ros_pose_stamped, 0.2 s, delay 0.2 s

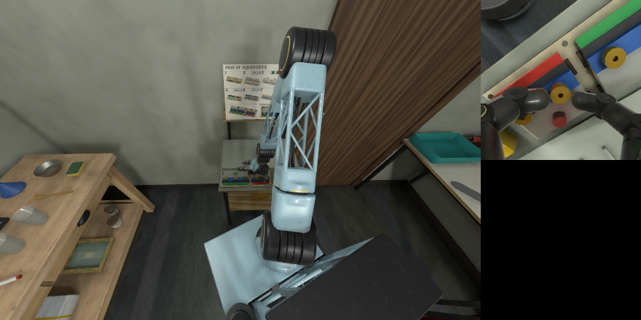R 481 -170 48, 10 5 -99, 87 48 11, 24, tips 0 -25 158, 30 125 157, 0 22 160, -30 125 157. Camera 8 170 937, 57 -27 -78, -43 -90 0
pose: {position: {x: 0.4810, y: -0.1704, z: 0.0484}, orientation: {x: 0.508, y: 0.860, z: 0.048, w: 0.029}}
gripper: {position: 0.0238}
thumb: {thumb_x: 0.0000, thumb_y: -0.0247, thumb_z: 0.1582}
index: {index_x: 0.0303, index_y: 0.1246, index_z: 0.1570}
middle: {middle_x: 0.0000, middle_y: 0.0224, middle_z: 0.1599}
ring: {ring_x: -0.0303, ring_y: 0.1246, ring_z: 0.1570}

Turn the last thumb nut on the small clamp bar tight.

pose: {position: {x: 0.4819, y: -0.1701, z: 0.0482}, orientation: {x: 0.455, y: 0.889, z: 0.048, w: 0.025}}
gripper: {position: 0.0172}
thumb: {thumb_x: 0.0000, thumb_y: -0.0213, thumb_z: 0.1577}
index: {index_x: 0.0303, index_y: 0.1245, index_z: 0.1577}
middle: {middle_x: 0.0000, middle_y: 0.0174, middle_z: 0.1590}
ring: {ring_x: -0.0303, ring_y: 0.1236, ring_z: 0.1581}
